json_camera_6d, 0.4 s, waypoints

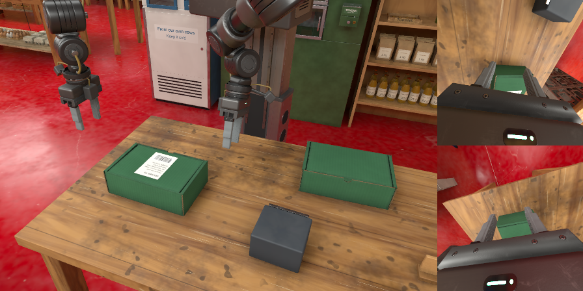R -376 -74 962, 0 83 55, 38 -51 77, 60. L 34 -13 903, -12 95 29, -36 23 -90, 60. Base. Camera 665, 1 -83 -56
{"right": {"position": [-0.376, -0.074, 0.962], "rotation": [-0.925, -0.213, 0.313, 0.379, -0.512, 0.771], "gripper": 0.060}, "left": {"position": [0.034, -0.013, 0.903], "rotation": [0.924, 0.214, -0.317, -0.362, 0.227, -0.904], "gripper": 0.060}, "base": [0.000, 0.000, 0.000]}

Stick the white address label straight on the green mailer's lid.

{"right": {"position": [-0.374, -0.074, 0.961], "rotation": [-0.925, -0.217, 0.311, 0.379, -0.512, 0.771], "gripper": 0.060}, "left": {"position": [0.036, -0.012, 0.903], "rotation": [0.924, 0.214, -0.316, -0.361, 0.227, -0.904], "gripper": 0.060}, "base": [0.000, 0.000, 0.000]}
